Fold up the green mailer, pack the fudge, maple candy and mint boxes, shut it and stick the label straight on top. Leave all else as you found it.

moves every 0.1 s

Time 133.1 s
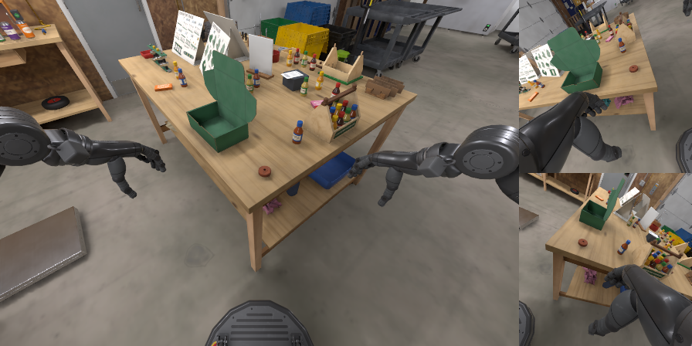C548 R569598327484598493457500590086t515497625i521597626m504597625r488598622l472598606e635566249 L429590326516599493458500409076t515499624i522408625m504408625r488407622l472406608e364561248 E500546

B503474513
B503470515
B504467518
B505463519
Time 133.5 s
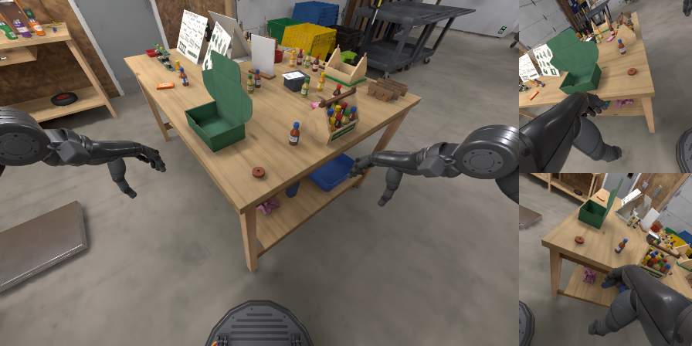C548 R569598327484598493457500590086t515497625i521597626m504597625r488598622l472598606e635566249 L429590326516599493458500409076t515499624i522408625m504408625r488407622l472406608e364561248 E500546

B505460521
B505456522
B505454524
B506451525
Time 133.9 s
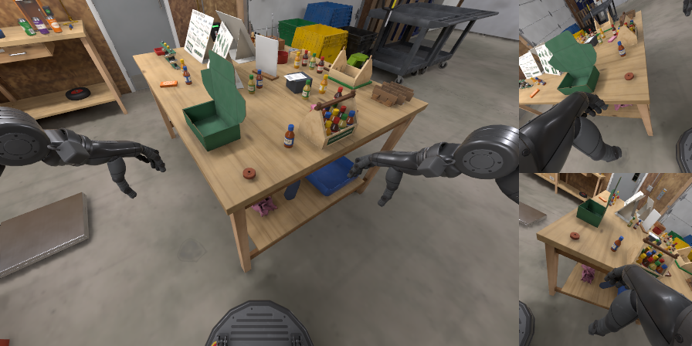C548 R569598327484598493457500590086t515497625i521597626m504597625r488598622l472598606e634566248 L429590326516599493458500409076t515499624i522408625m504408625r488407622l472406608e364561248 E500546

B507448527
B507445529
B507443530
B507440531
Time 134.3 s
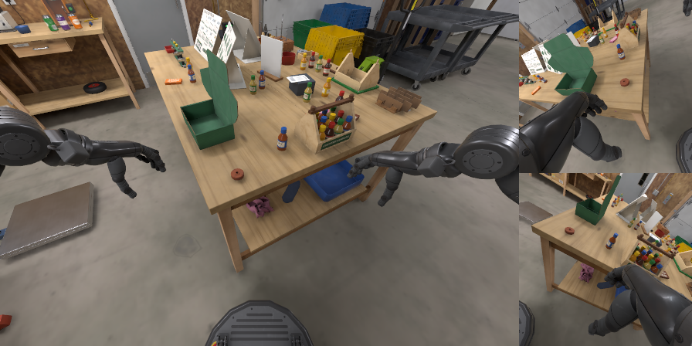C548 R569598327484598493457500590086t515497625i521597626m504597625r488598622l472598606e635566249 L429591326516599493458500409076t515499624i522408625m504408625r488407622l472406608e364561248 E500546

B508439532
B508435533
B509434534
B509432535
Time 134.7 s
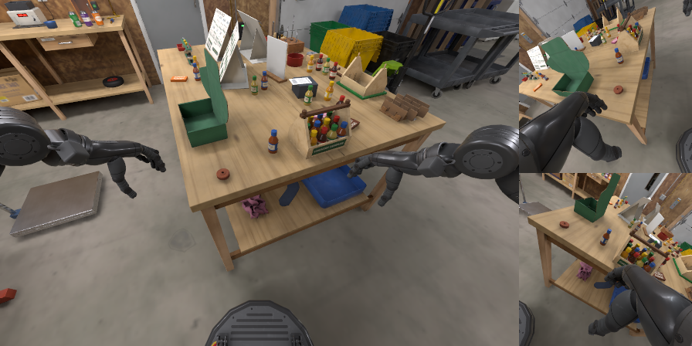C548 R569598327484598493457500590086t515497625i521597626m504597625r488598622l472598606e635566249 L429590326516599493458500409076t515499624i522408625m504408625r488407622l472406608e364561248 E500546

B509430537
B509428537
B510428537
B510428537
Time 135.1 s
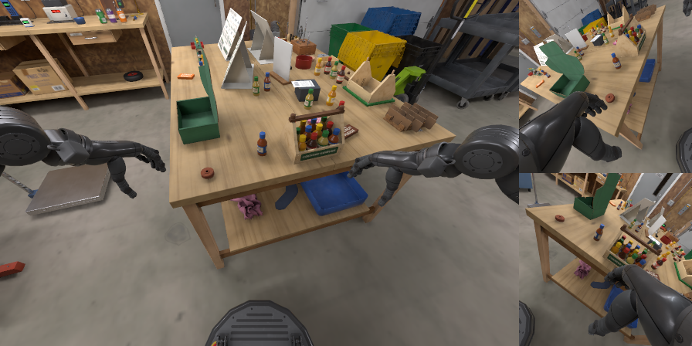C548 R569598327484598493457499590086t515497625i521597626m504597625r488598622l472598606e634566249 L429590326516599493458500409076t515499624i522408625m504408625r488407622l472406608e363561248 E500546

B510427538
B510424540
B510425539
B510424539
